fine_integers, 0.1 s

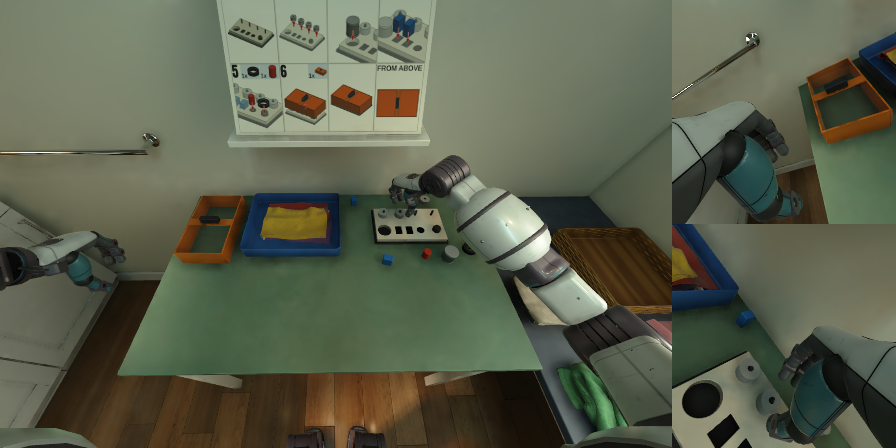R 738 -234 70, 5 -12 -99, 92 40 0, 52, tips 22 22 153, 30 93 155, 5 95 155. L 440 549 161, -1 -1 -100, -97 -26 1, 56, tips 22 -19 154, 30 -96 155, 6 -96 155. Base. Head 0 52. Camera 170 0 693, 61 0 -79, 0 -100 0
73819,-23407,7021,16642,25414,-1091,5189,2170,2177,15342,3024,9331,15476,528,9482,15497,43965,54869,16114,24832,-19076,-70,5648,2168,-1915,15355,2969,-9624,15458,596,-9580,15465,0,0,0,-17,9088

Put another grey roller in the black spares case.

75126,-25597,8221,14952,26477,-1061,5163,2149,2178,15345,3024,9431,15476,530,9491,15492,43972,54839,16093,24831,-19076,-82,5646,2185,-1922,15358,2966,-9636,15457,622,-9515,15450,2,-1,0,-14,9083
